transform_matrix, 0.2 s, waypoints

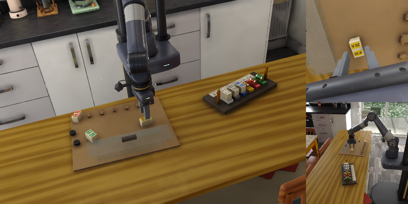R 553 -135 66, 0 -1 -100, -100 -10 0, 37. Base. Camera 1523 -341 823, -79 20 -58, 30 95 -9
matrix: 0.097 -0.995 -0.004 0.553 -0.995 -0.097 -0.006 -0.135 0.006 0.005 -1.000 0.066; gripper: 0.037
base: 0.000 0.000 0.000

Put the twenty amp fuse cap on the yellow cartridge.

matrix: 0.097 -0.995 -0.004 0.554 -0.995 -0.097 -0.006 -0.134 0.005 0.005 -1.000 0.040
base: 0.001 0.000 0.000
